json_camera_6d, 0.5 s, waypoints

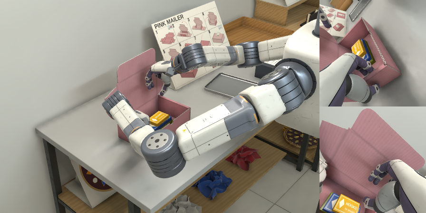R -11 -64 1569, -17 74 64, -78 -51 38, 36, tips 15 22 124, 23 72 125, 6 72 125, -10 40 66, -21 39 60. L -75 113 1538, -8 81 59, -61 43 -67, 5, tips 17 -37 123, 23 -56 124, 6 -57 123, -11 -44 56, -22 -42 51. Base. Camera 967, 0 -84 -54
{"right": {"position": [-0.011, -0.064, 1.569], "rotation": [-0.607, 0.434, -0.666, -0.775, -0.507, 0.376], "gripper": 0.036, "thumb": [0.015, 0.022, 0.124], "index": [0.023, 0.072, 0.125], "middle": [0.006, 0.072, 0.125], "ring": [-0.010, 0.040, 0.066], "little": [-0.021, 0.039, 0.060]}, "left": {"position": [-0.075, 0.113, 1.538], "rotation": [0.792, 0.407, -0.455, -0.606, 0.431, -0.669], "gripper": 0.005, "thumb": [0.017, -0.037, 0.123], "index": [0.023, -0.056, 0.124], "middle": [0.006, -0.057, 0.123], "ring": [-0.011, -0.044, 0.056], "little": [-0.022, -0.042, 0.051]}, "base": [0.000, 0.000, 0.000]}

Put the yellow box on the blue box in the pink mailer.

{"right": {"position": [-0.012, -0.124, 1.549], "rotation": [-0.612, 0.430, -0.664, -0.659, -0.742, 0.127], "gripper": 0.031, "thumb": [0.015, 0.024, 0.124], "index": [0.023, 0.069, 0.125], "middle": [0.006, 0.070, 0.126], "ring": [-0.010, 0.040, 0.067], "little": [-0.021, 0.039, 0.059]}, "left": {"position": [-0.076, 0.115, 1.539], "rotation": [0.793, 0.404, -0.456, -0.605, 0.434, -0.668], "gripper": 0.000, "thumb": [0.018, -0.054, 0.116], "index": [0.022, -0.049, 0.121], "middle": [0.005, -0.050, 0.121], "ring": [-0.011, -0.044, 0.056], "little": [-0.022, -0.041, 0.051]}, "base": [0.000, 0.000, 0.000]}
